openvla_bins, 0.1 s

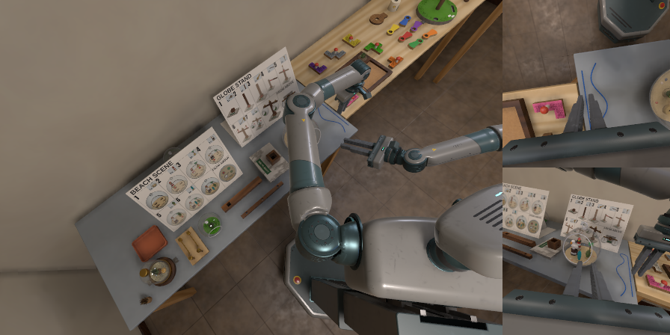R 404 -103 1026, -72 -30 63, 56 -79 26, 20. L 445 -284 1181, 9 37 93, -76 63 -18, 13. Base. Camera 1898, -9 -37 -93

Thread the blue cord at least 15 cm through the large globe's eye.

128 128 128 128 128 128 40 130 130 130 128 128 128 26 128 128 128
